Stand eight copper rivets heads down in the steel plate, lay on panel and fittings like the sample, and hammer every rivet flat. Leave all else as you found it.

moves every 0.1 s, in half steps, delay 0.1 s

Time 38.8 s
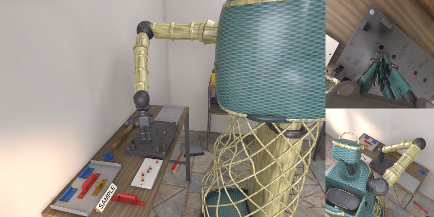C524 R465648487500600500493500600004e473513578

R503514500
R501516499
R500514500
R500514500
R500510500
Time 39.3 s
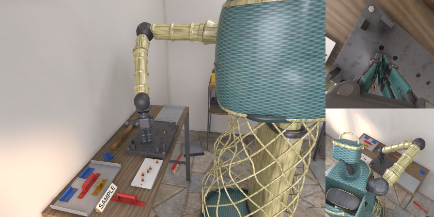C524 R465652487500600500493500600004e472515577

R500506500
hold
hold
R501500499500500500510
R501500499500500500509
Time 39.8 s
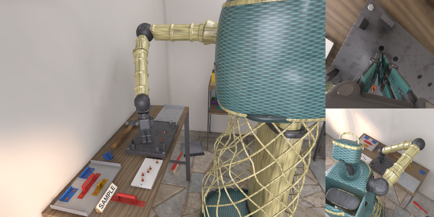C524 R465653487500600500493500600004e472516577

hold
hold
R499494499
R501474493
R506452478e501472499
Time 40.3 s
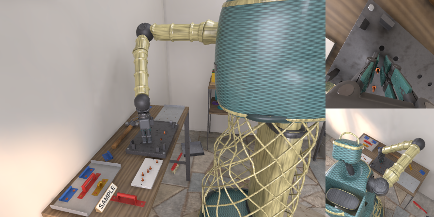C524 R465652486500600500493500600015e472516577

R512452447e489480467
R519466415e478492440
R522484397e471506415
R524496391e470514407
R522500397e475518408
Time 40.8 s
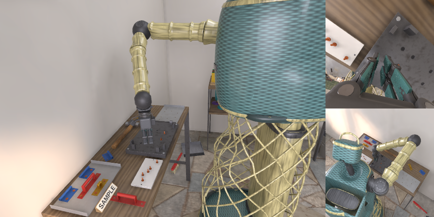C524 R470643467500600500493500600015e468512565

R523506408e479520418
R518516422e484524430
R513526437e489530437
R510534455e493534454
R506530476e494530473
